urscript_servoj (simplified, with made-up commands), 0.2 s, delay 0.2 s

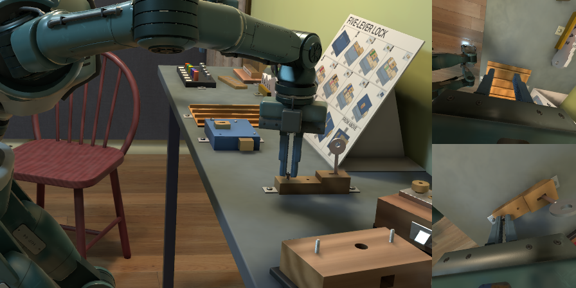R joints 115 49 -122 95 -75 77 -30, 488 -283 41, 0 -1 -100, 94 -34 1, 8. L joints 116 62 -101 100 -76 100 -52, 443 326 148, 0 1 -100, 100 0 0, 41. Torso joints 310. Base. Camera 153 -1429 438, 17 94 -29, 99 -16 5
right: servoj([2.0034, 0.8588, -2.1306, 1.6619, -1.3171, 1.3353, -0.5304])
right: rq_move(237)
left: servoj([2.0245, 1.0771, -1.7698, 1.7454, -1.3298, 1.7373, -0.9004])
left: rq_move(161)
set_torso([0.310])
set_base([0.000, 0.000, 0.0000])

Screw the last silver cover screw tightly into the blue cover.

right: servoj([2.0408, 0.8477, -2.0816, 1.6801, -1.2906, 1.4002, -0.6788])
right: rq_move(254)
left: servoj([2.0244, 1.0782, -1.7698, 1.7455, -1.3300, 1.7371, -0.9013])
set_base([0.000, 0.000, 0.0002])
